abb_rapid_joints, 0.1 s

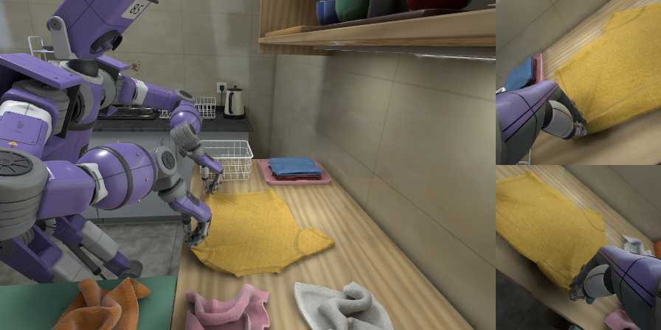R joints 92 75 -90 138 43 -68 68, 372 -222 71, -18 -2 -98, 98 8 -18, 0, tips 15 42 126, 23 53 126, 3 52 127, -13 47 122. L joints 94 44 -97 129 32 -85 95, 413 98 42, -10 -1 -99, -99 -6 10, 0, tips 16 -40 126, 21 -54 126, 4 -53 126, -12 -47 122. Torso joints 427. Base. Camera 445 -836 528, 10 92 -38, 100 -9 4
T_ROB_R: MoveAbsJ [91.8,74.9,-89.7,138.3,43.3,-68.1,67.8], vmax, fine, tool0;
T_ROB_R: g_MoveTo 0.0;
T_ROB_R: Set_thumb [15.1,41.6,125.9];
T_ROB_R: Set_index [22.6,53.4,126.3];
T_ROB_R: Set_middle [3.3,51.5,127.3];
T_ROB_R: Set_ring [-12.9,47.0,121.8];
T_ROB_L: MoveAbsJ [94.1,44.5,-97.2,129.3,31.8,-84.5,94.8], vmax, fine, tool0;
T_ROB_L: g_MoveTo 0.0;
T_ROB_L: Set_thumb [15.6,-39.6,125.7];
T_ROB_L: Set_index [21.3,-54.1,126.4];
T_ROB_L: Set_middle [4.3,-52.9,126.0];
T_ROB_L: Set_ring [-12.4,-47.3,121.8];
Set_torso [426.8];
Set_base [0.0,0.0,0.0];

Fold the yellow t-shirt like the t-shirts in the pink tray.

T_ROB_R: MoveAbsJ [94.4,73.9,-87.2,136.5,47.9,-69.2,65.8], vmax, fine, tool0;
T_ROB_R: Set_thumb [17.0,69.1,115.3];
T_ROB_R: Set_index [20.0,38.8,120.0];
T_ROB_R: Set_middle [4.6,41.4,122.0];
T_ROB_R: Set_ring [-12.9,47.5,121.7];
T_ROB_L: MoveAbsJ [96.1,44.3,-95.2,126.9,38.3,-83.6,91.6], vmax, fine, tool0;
T_ROB_L: Set_thumb [16.2,-56.5,120.0];
T_ROB_L: Set_index [20.3,-44.3,123.2];
T_ROB_L: Set_middle [4.6,-47.6,123.7];
T_ROB_L: Set_ring [-12.4,-47.7,121.7];
Set_base [-0.1,0.0,0.0];
